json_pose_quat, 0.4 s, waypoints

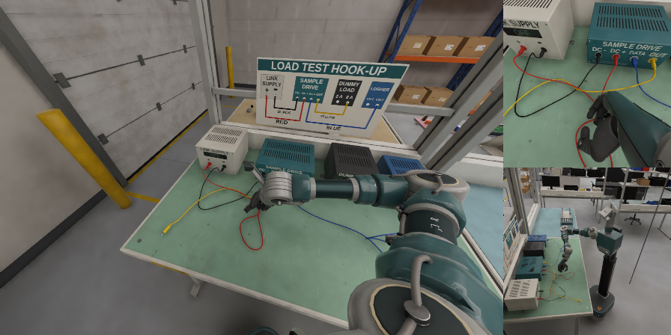R 461 -180 79, 13 59 -80, 58 -70 -42, 8, tips 18 31 106, 18 63 108, 6 44 74, -10 40 66, -21 39 60. Base. Head -25 42. Camera 128 -40 607, 67 -31 -67, -42 -91 0
{"arm": {"position": [0.461, -0.180, 0.079], "rotation": [0.276, -0.909, -0.270, -0.156], "gripper": 0.008, "thumb": [0.018, 0.031, 0.106], "index": [0.018, 0.063, 0.108], "middle": [0.006, 0.044, 0.074], "ring": [-0.010, 0.040, 0.066], "little": [-0.021, 0.039, 0.060]}, "base": [0.000, 0.000, 0.000], "head": [-0.434, 0.732]}

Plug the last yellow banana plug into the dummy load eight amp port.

{"arm": {"position": [0.486, -0.076, 0.075], "rotation": [0.253, -0.812, -0.511, -0.122], "thumb": [0.018, 0.030, 0.106], "middle": [0.006, 0.044, 0.075]}, "head": [-0.433, 0.732]}
